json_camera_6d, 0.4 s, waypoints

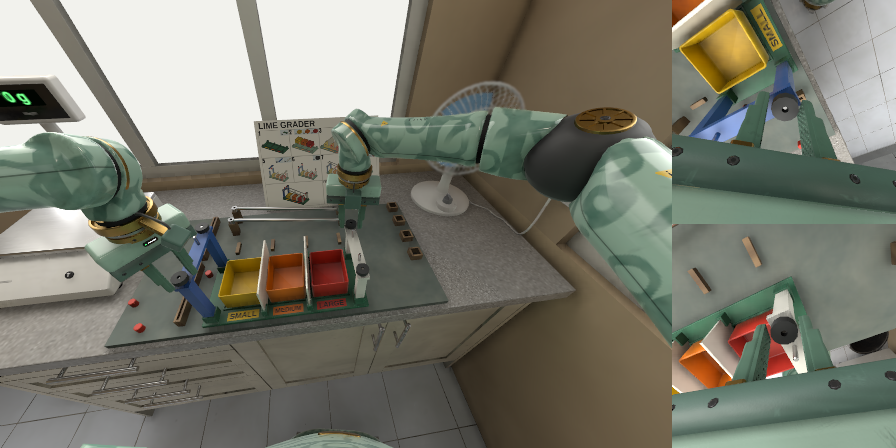R 37 -4 545, 0 72 69, 100 4 -5, 31. L -278 92 396, 0 72 69, -57 57 -59, 31. Base. Camera 533, 0 -72 -69
{"right": {"position": [0.037, -0.004, 0.545], "rotation": [0.064, -0.691, 0.720, 0.998, 0.044, -0.046], "gripper": 0.031}, "left": {"position": [-0.278, 0.092, 0.396], "rotation": [0.823, 0.390, -0.412, -0.568, 0.571, -0.593], "gripper": 0.031}, "base": [0.000, 0.000, 0.000]}

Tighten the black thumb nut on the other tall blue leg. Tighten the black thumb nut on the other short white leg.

{"right": {"position": [0.037, -0.004, 0.545], "rotation": [0.055, -0.691, 0.721, 0.998, 0.038, -0.040], "gripper": 0.000}, "left": {"position": [-0.278, 0.092, 0.395], "rotation": [0.823, 0.392, -0.411, -0.568, 0.573, -0.590], "gripper": 0.000}, "base": [0.000, 0.000, 0.000]}
